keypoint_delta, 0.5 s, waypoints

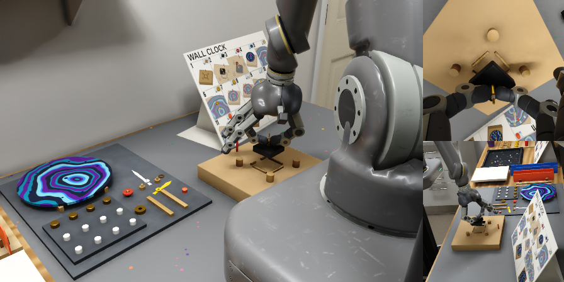R 134 426 847, -6 98 21, -100 -7 4, 3, tips 0 -15 158, 30 101 173, 0 11 160, -30 101 173. Base. Camera 529, 0 44 90, 100 1 0

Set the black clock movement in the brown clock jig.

R501526503495499499504500499t500502499i500500500m500495497r500500500 B500500500
